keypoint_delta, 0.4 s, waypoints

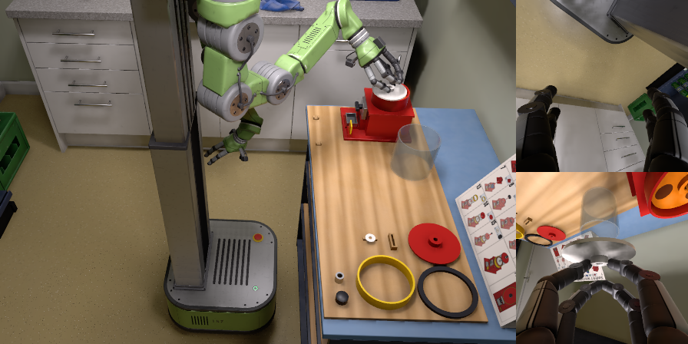R 410 801 1202, 67 61 -43, 54 0 84, 20, tips 18 -21 147, 18 15 147, -18 5 146, -18 -6 146. L -118 1328 1450, -43 87 26, -82 -25 -51, 126, tips 18 74 147, 18 -74 147, -18 -74 147, -18 74 147. Base. Camera 1939, 1 70 71, 100 -1 0

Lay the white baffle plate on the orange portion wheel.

R534432588508499512492499486t500507498i500490497m500492496r500508497 L500500500500500500500500500 B500500500
